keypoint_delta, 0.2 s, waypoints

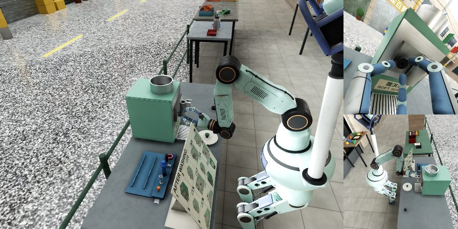R 44 769 1021, -89 -6 46, 46 -6 88, 36, tips 0 -23 144, 27 12 147, -20 17 146. Base. Camera 1714, -2 59 80, 100 4 0

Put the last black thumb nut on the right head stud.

R537524505502550504510514516t500491502i501503499m494500501 B500499500
